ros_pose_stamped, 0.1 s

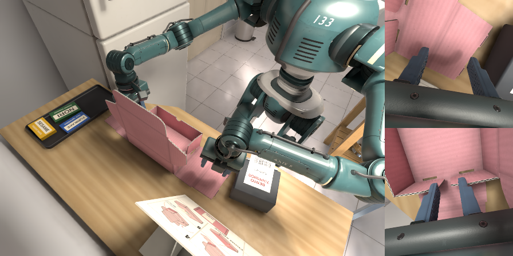R 574 -172 75, -6 17 -98, 94 35 0, 29. L 469 127 67, 1 -16 -99, -57 81 -14, 60. Base. Camera 728 333 647, -39 -50 -78, -83 56 6
right_pose: {position: {x: 0.5741, y: -0.1722, z: 0.0748}, orientation: {x: -0.567, y: -0.818, z: -0.054, w: 0.074}}
right_gripper: {position: 0.0290}
left_pose: {position: {x: 0.4693, y: 0.1268, z: 0.0670}, orientation: {x: 0.296, y: -0.952, z: 0.078, w: 0.019}}
left_gripper: {position: 0.0598}
base: {forward: 0.0000, left: 0.0000, turn_left: 0.000}

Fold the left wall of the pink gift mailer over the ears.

right_pose: {position: {x: 0.5738, y: -0.1733, z: 0.0670}, orientation: {x: -0.568, y: -0.818, z: -0.050, w: 0.075}}
right_gripper: {position: 0.0302}
left_pose: {position: {x: 0.4663, y: 0.1433, z: 0.0541}, orientation: {x: 0.189, y: -0.981, z: 0.040, w: -0.007}}
base: {forward: -0.0001, left: 0.0001, turn_left: 0.000}
